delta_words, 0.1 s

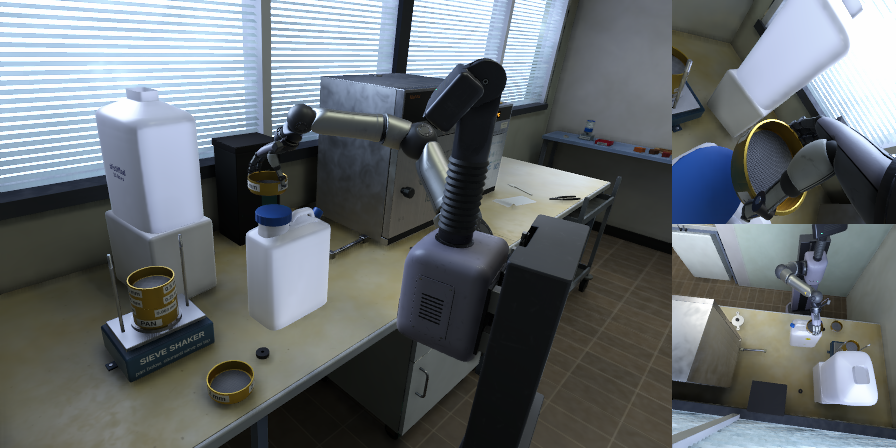R -165 370 1080, -3 100 1, -83 -3 55, 81, tips 14 -19 99, 18 94 101, 3 95 103, -11 91 102. Base. Camera 769, 2 41 91, 100 -5 0

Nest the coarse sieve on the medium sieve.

R up 1 tipaway 0t498512504i500489504m500493501r501495502 B503552543
